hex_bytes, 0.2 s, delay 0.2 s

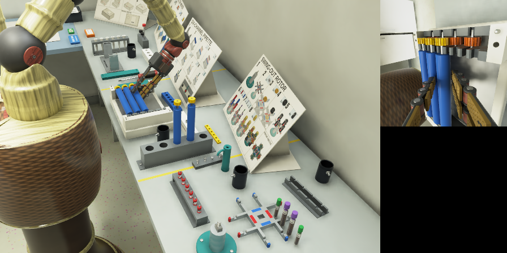R -197 788 1334, -61 69 -39, 64 72 26, 34. Base. Camera 886, 2 59 81, 100 -3 0

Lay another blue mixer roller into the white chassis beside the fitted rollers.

7CD7136877EC8087FBB0B800800800
